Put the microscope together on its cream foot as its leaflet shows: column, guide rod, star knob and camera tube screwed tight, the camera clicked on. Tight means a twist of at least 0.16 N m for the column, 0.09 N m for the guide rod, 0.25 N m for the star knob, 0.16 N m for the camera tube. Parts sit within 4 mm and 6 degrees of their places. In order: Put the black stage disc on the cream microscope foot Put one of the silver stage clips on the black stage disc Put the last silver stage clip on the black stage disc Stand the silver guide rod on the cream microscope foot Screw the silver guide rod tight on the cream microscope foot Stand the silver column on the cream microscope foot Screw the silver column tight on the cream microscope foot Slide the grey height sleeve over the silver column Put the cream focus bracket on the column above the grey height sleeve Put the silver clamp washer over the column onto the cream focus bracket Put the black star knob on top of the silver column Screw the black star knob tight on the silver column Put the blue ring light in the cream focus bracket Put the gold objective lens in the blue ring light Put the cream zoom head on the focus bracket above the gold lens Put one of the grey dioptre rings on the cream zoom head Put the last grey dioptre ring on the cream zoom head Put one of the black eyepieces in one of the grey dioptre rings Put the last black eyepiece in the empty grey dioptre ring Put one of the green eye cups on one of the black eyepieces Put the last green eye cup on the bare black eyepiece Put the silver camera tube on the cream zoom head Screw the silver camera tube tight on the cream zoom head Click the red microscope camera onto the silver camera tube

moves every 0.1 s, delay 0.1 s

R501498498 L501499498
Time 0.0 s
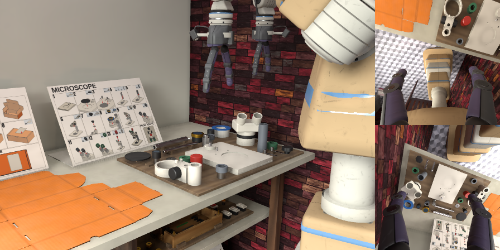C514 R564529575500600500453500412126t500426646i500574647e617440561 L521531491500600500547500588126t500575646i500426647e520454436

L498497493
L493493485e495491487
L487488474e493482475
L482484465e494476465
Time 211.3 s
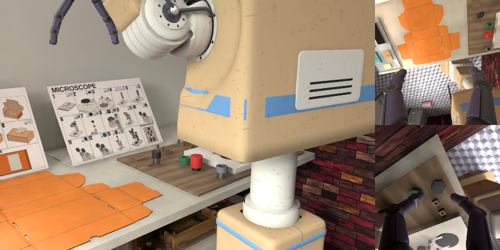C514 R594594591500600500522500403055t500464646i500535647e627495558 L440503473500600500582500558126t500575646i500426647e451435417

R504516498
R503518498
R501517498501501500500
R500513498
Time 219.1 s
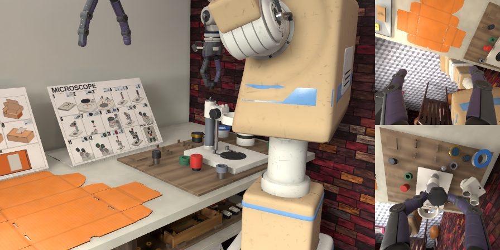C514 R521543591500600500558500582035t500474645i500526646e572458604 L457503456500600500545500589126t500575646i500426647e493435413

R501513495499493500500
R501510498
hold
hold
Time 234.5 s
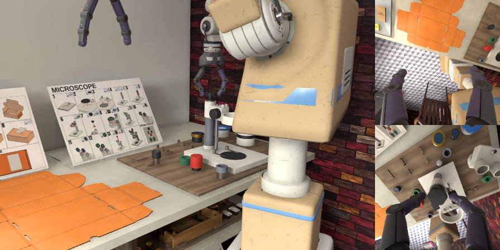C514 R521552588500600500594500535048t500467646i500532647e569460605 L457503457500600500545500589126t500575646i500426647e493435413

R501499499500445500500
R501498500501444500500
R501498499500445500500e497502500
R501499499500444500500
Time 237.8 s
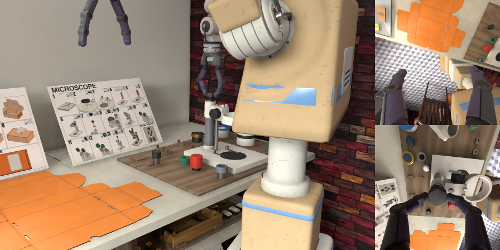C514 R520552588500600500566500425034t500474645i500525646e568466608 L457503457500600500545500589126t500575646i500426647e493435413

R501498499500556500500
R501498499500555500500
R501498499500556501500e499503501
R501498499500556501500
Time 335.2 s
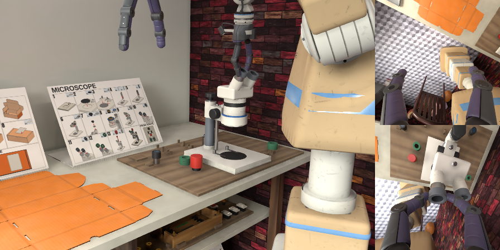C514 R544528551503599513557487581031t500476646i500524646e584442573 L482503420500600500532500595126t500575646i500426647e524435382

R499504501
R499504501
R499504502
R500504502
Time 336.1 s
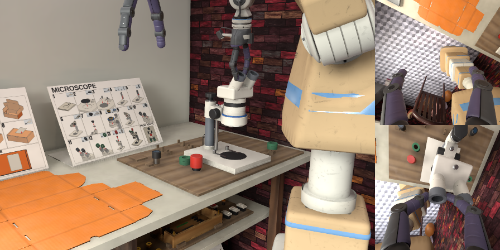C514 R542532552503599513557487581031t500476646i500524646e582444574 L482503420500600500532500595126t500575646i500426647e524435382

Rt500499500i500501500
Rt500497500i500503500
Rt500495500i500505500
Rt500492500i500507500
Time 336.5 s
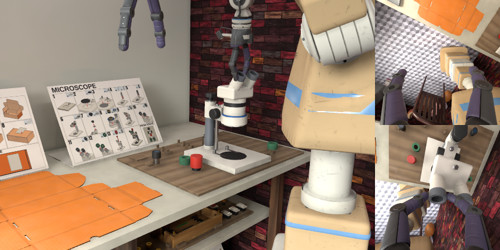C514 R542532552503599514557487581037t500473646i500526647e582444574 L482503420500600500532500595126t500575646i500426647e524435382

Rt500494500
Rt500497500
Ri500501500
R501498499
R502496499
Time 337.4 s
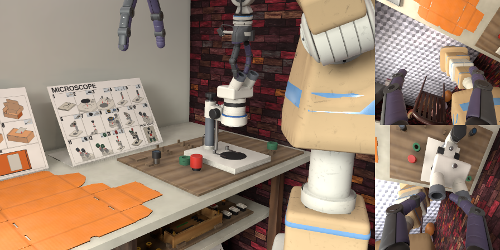C514 R543528551503599513557487581049t500467646i500532647e584443573 L482503420500600500532500595126t500575646i500426647e524435382

R482494521
R477501530
R477508540
R483512546501500501500e493511509
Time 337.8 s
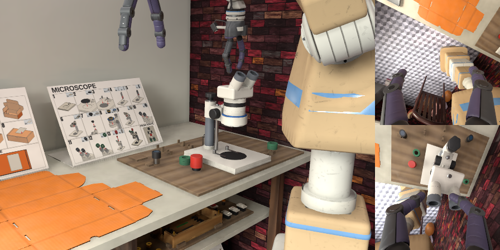C514 R537526558504599513557487581049t500467646i500532647e582444573 L482503420500600500532500595126t500575646i500426647e524435382

R491517550e498513513
R499520551502501502500
R503522551
R504522552502501502500
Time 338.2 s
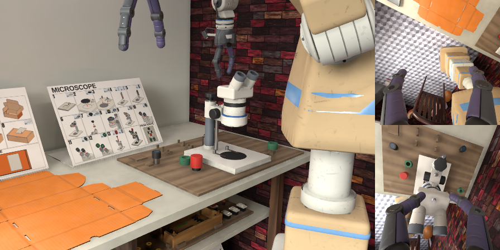C514 R531533578503599513557488581049t500467646i500532647e581449578 L482503420500600500532500595126t500575646i500426647e524435382

R504523551502501501500
R504523550502501501500
R503525550502502502500
R503527548503503503500
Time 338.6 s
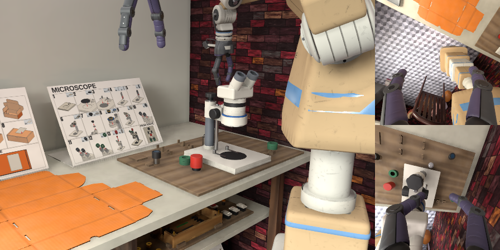C514 R532542599502599514559487580049t500467646i500532647e583457586 L482503420500600500532500595126t500575646i500426647e524435382

R501532543505504505500e503536521
R499538538506506508500e506542522
R498544531507509510500e510546521
R497549525508512512500e512547518
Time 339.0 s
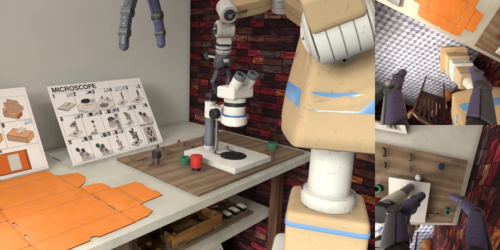C514 R532555617497598518564488576049t500467646i500532647e584470593 L482503420500600500532500595126t500575646i500426647e524435382

R494551518509513514500e515547515
R493550514509513516500e513544511
R494545511507511515500
R495539509506510513500
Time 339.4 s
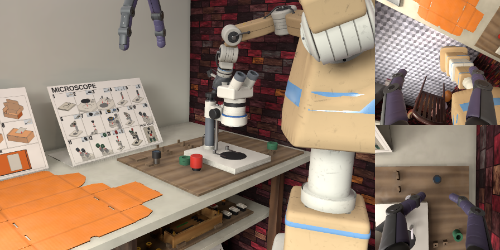C514 R529576626485594530578492563049t500467646i500532647e589488600 L482503420500600500532500595126t500575646i500426647e524435382

R496530507504507509500
R496521505502503506500
R497511503
hold
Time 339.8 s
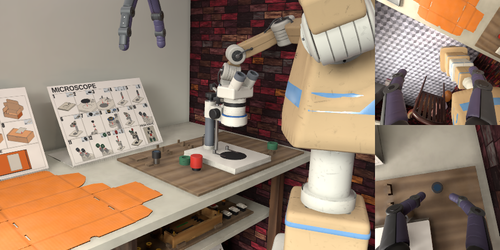C514 R527590630477590537584499554049t500467646i500532647e589496600 L482503420500600500532500595126t500575646i500426647e524435382

hold
hold
hold
R501498498
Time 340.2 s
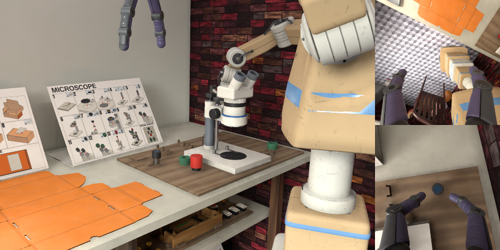C514 R527591631476590537584500554049t500467646i500532647e589497600 L482503420500600500532500595126t500575646i500426647e524435382

R501497498
hold
hold
hold
R499505500
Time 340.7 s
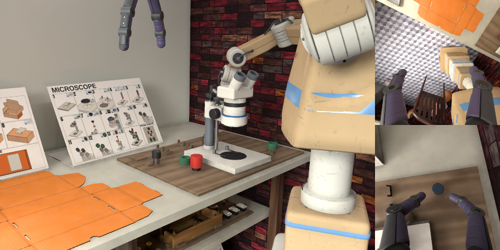C514 R527591631476590537584500554049t500467646i500532647e590497600 L482503420500600500532500595126t500575646i500426647e524435382

R498511503501501500500e493512498
R497515505
R497516506
R497514506
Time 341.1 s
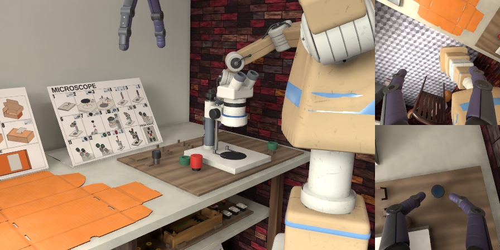C514 R526596632477590537584500554049t500467646i500532647e588500600 L482503420500600500532500595126t500575646i500426647e524435382

R498511504
R499506502
hold
hold
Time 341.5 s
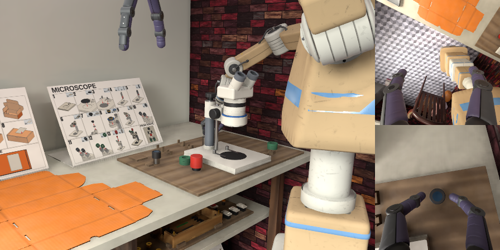C514 R524601634476590537584500554049t500467646i500532647e584503599 L482503420500600500532500595126t500575646i500426647e524435382

hold
Rt500505500i500495500
hold
Rt500505500i500495500
Rt500505500i500495500
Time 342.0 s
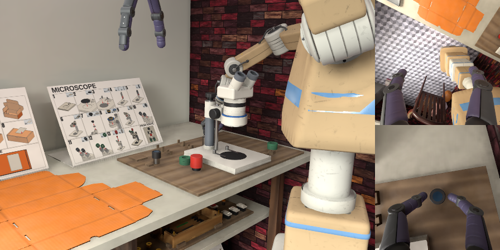C514 R524601634476590538584500554041t500471646i500529647e584504599 L482503420500600500532500595126t500575646i500426647e524435382

Rt500505500i500495500
Rt500505500i500495500
Rt500505500i500495500
Rt500502500i500495500
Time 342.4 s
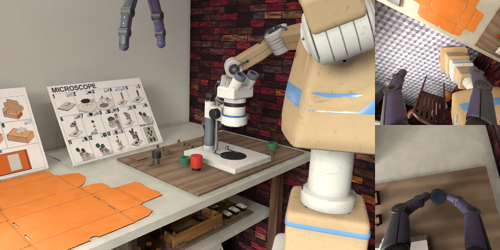C514 R524601634476590538584500554029t500477646i500523647e584504599 L482503420500600500532500595126t500575646i500426647e524435382

Rt500503499i500494498
Rt500509497i500485495
R501492498t500516494i500477491
R501483497t500517494i500477491
R500472493t500517494i500476491
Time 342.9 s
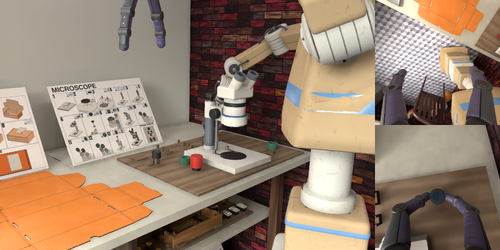C514 R525600634476590537584500554026t500478646i500521646e585503599 L482503420500600500532500595126t500575646i500426647e524435382

R499464485
R497458477
R496454471i500476490
R496453469
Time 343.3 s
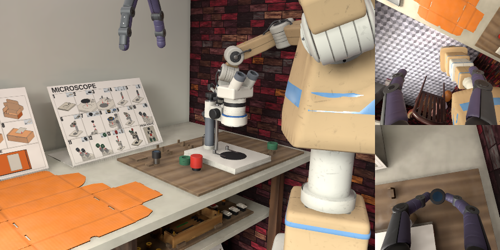C514 R524587629476589538584500554026t500479646i500521646e589497600 L482503420500600500532500595126t500575646i500426647e524435382

R496452468
R496453468
R495456469e486472493
R496463474e486471492
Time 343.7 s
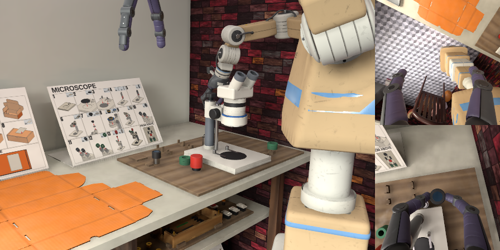C514 R522568617475589538584501554026t500479646i500521646e589489600 L482503420500600500532500595126t500575646i500426647e524435382

R498471481e489474492
R500482488e492483494
R500491494
R501496497
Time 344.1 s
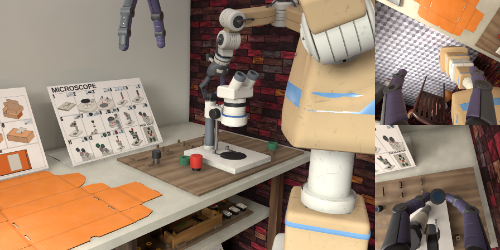C514 R521557609476589538584500554026t500479646i500521646e586480597 L482503420500600500532500595126t500575646i500426647e524435382

hold
hold
B501501497
B503505490
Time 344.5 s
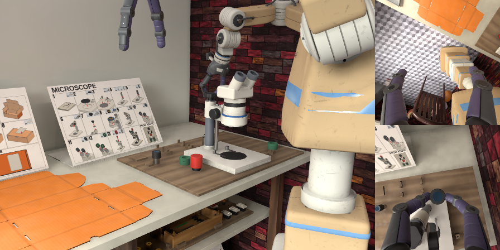C514 R521556608476590537584500554026t500479646i500521646e586479597 L482503420500600500532500595126t500575646i500426647e524435382

B505511478
B508517466
B511523454
B514528445
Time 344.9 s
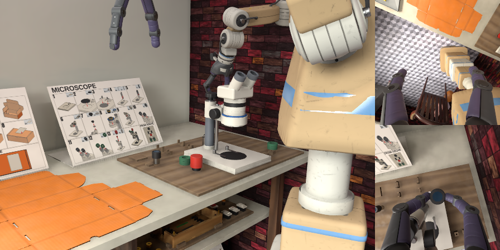C514 R527557609478590539587500549026t500479646i500521646e590479594 L477503423500600500538500593126t500575646i500426647e516435382

B517533436
B519535429
B521538422
B522540417
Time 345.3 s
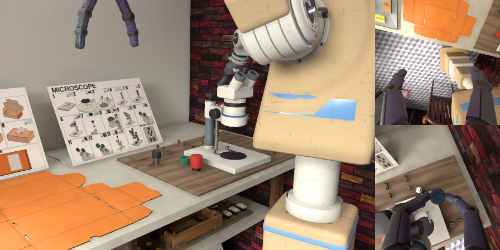C514 R542556608485590542594500533026t500479646i500521646e602479582 L461503433500600500553500585126t500575646i500426647e493435387

B522542416
B523542415
B522540419
B521539421
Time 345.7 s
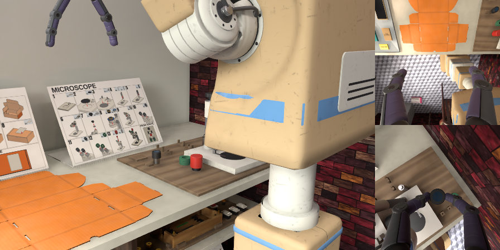C514 R564556602496590544599500510026t500479646i500521646e616479563 L444503452500600500571500570126t500575646i500426647e464435399

B519536426
B518533433
B515529442
B512524453
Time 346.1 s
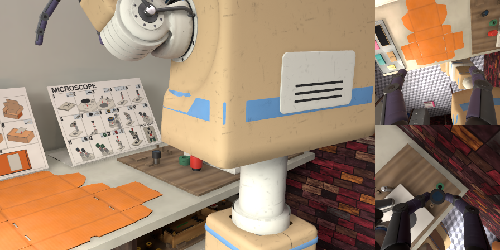C514 R581556593505590544599500489026t500479646i500521646e625479544 L433503471500600500585500553126t500575646i500426647e441435415

B509518463
B506512475
B503507487
hold
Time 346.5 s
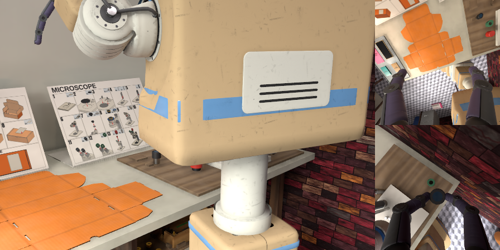C514 R589556587510590543598500478026t500479646i500521646e627479533 L428504482500600500590500544126t500575646i500426647e431435426

hold
hold
hold
hold
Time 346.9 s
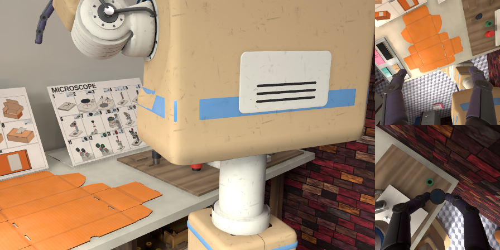C514 R590556587510590543597500477026t500479646i500521646e627479532 L428503483500600500590500543126t500575646i500426647e430435426

R495493495500505503500
R491486490499511506500e492487500
R484478485498518510500e487477499
R480472481498524512500e484470497
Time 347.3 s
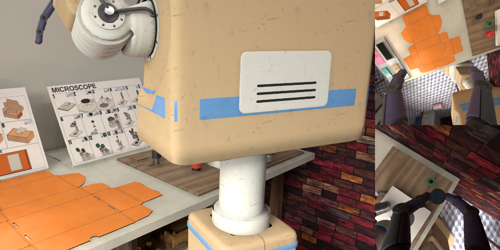C514 R588554585509590542596504471026t500479646i500521646e626477532 L428503483500600500590500543126t500575646i500426647e430435426

R479470480497528513500e483469496
R482471481496530514500e485471493
R486473484496531514500e488474492
R490474486495531513500e491479492
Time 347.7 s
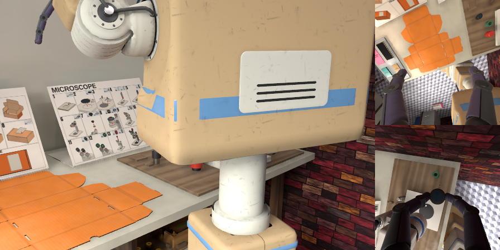C514 R580544578507593536576518438026t500479646i500521646e621465530 L428503483500600500590500543126t500575646i500426647e430435426

R494476488495531512500e494485494
R497478490495532512500e496487493
R498479491495532511500e495487493
R496479490495532510500e494488494
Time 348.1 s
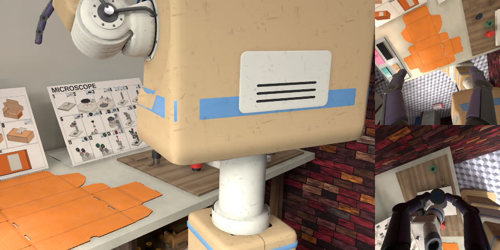C514 R578535573504596527539524411026t500479646i500521646e619458527 L428503483500600500590500543126t500575646i500426647e430435426

R492479487494532509500e491486493
R488478485494532509500e489486494
R483478482494532508500e486485493
R479477479494532508500e484484493
